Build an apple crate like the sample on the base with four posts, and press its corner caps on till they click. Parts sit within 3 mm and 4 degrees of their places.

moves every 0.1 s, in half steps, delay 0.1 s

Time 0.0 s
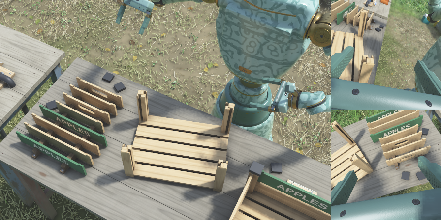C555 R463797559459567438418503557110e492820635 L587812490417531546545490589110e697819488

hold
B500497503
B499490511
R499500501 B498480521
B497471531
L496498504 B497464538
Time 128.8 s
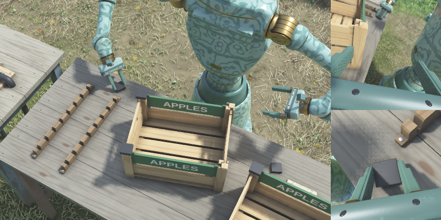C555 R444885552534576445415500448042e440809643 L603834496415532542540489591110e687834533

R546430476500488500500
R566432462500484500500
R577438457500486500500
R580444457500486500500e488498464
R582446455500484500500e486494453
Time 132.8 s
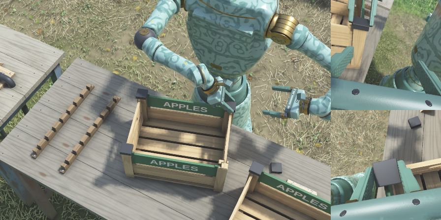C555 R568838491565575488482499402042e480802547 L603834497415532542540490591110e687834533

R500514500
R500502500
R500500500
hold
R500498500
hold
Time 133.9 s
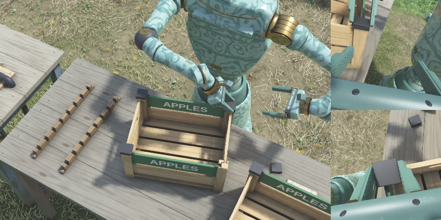C555 R568838491563577489483500402043e481801546 L603834496415532542540490591110e687834533

R500488500500500500509
R499492501
R499496501
hold
R499498501500500500521 L501502499499500499495
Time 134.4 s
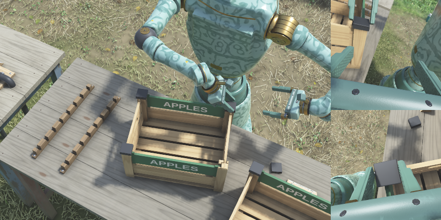C555 R568836491563577489483500402043e481800546 L603834496415532542540490591110e687834533

L506514480497498494500
R499498501 L512530461495494489493
R499482501 L517544442492490480500
R493464504 L521554430489488474494
R470458518 L522554427489488471500
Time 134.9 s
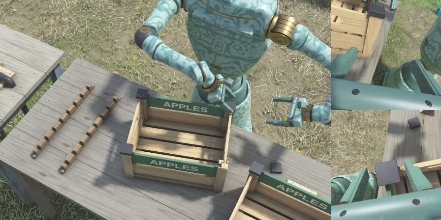C555 R567833491563577489483500402064e481799546 L606842486417543535534490593092e687830530

R446460530 L520552431488488470494
R430466537 L519548435487486469500
R428476538 L520548437487486469493
R443484533 L521548435487486471500
R461488523 L523550431487486471493
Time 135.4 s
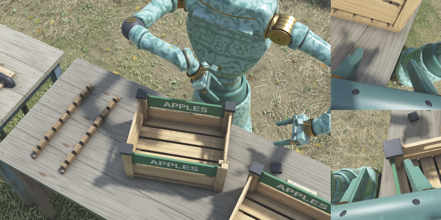C555 R552825499563577488482500402064e468794555 L611856467429568520521492598079e686817520

R481494512 L524552427488488470500
R493498504 L523552426489488471496
L517544437491490479500
L511534454493494484500
L505518476495496491500
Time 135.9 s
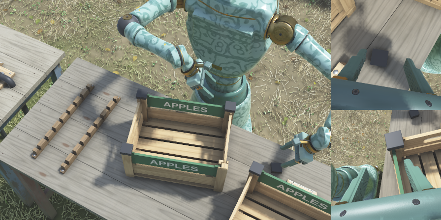C555 R548824501563577489483500402064e463794558 L618869449445583506509499600068e679823512

R501500501 L500504494497498497500
hold
hold
L493518504
L487540507
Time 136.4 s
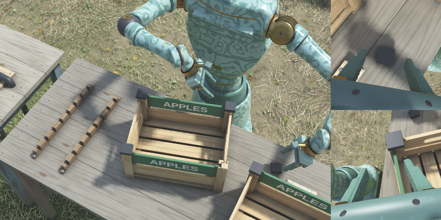C555 R548824501563577489483500402064e463794558 L618871447447585504508500600068e677824510

L483560508500498500500
L483566508
L487558507
L494538503
L500520503
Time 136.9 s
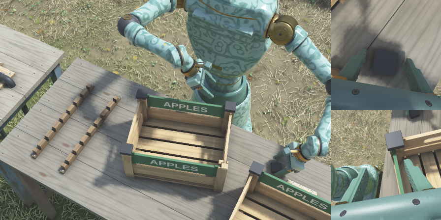C555 R548824501563577489483500402064e463794558 L614886448447585504507500600068e674831511

hold
hold
L500498500
L500498500500500500460
L500498500500500500460
L500498500500500500460
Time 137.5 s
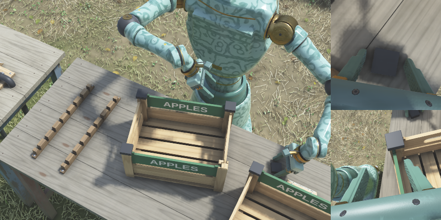C555 R548824501563577489483500402064e463794558 L614888448447585504507500600067e673833511

L500500500500500500460
L501494501500500500490
L500472503500500500490
L499446501500500500490
L497418497
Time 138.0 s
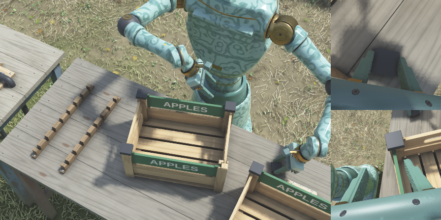C555 R548824501563577489483500402064e463794558 L614886448447585504507500600042e674831511

L490400496499502501500
L482394492500504500500
L475396488500504500500
L465402484501504501500
L459404481501504501500
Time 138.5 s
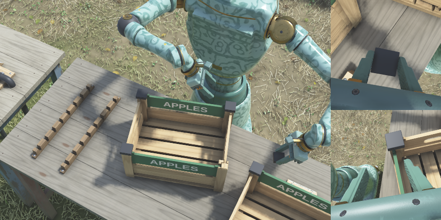C555 R548824501563577489483500402064e463794558 L611860447448585504509500600042e674822507

L454406478500506500500
L447412476
L437420469499504501500
L429430466499506501500
L419446461499504499500
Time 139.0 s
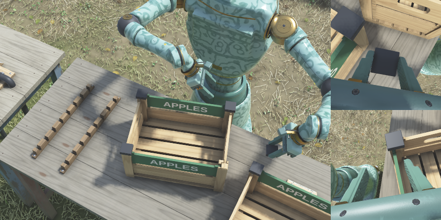C555 R548824501563577489483500402064e463794558 L597836440447585507513500599042e660816494

L413462458499504499500
L411480455
L411496455497502500500
L425506461
L446510472
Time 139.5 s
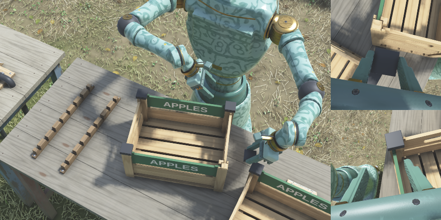C555 R548824501563577489483500402064e463794558 L571827427448585510517499598042e628804482

L472508485499500501500
hold
L500500500
hold
L496500501
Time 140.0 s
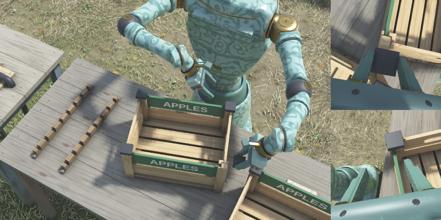C555 R548824501563577489483500401064e463794558 L566829424448585509517500598042e623803482

L477506505
L456512512
L443524513e466524502
L443532513
L464534509
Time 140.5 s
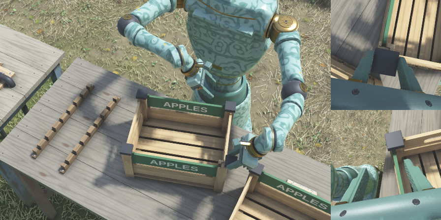C555 R548824501563577489483500402064e463794558 L558832426448585510517500598042e618805482

L490528504
L501524501
L501524501
L499524501
L500534500
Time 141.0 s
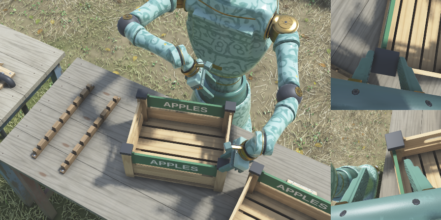C555 R548824501563577489483500401064e463794558 L553839427447584509517500598042e617811483

L500536500
L499532501
L499518501
L499506501
L499504501
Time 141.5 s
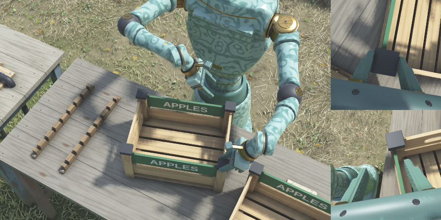C555 R548824501563577489483500402064e463794558 L553839427446584509517501599042e617811483

hold
hold
hold
L499500501500500497509
L499496501
L499490501
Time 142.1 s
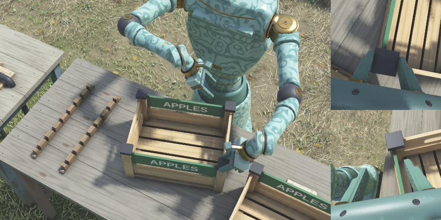C555 R548824501563577489483500402064e463794558 L553839427447584509517501599042e617811483

L499486501500502500509
L499486501501502501509
hold
L501496501
hold
